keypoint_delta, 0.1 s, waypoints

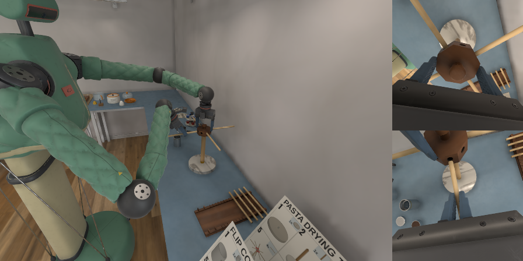R -55 509 910, 51 84 19, 35 0 -94, 9. L 64 494 955, 0 100 0, 91 0 -41, 83. Base. Camera 789, 1 48 88, 100 -3 0

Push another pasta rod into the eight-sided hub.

R506501503503499492497499508 L499504501492499503510500496 B500500500
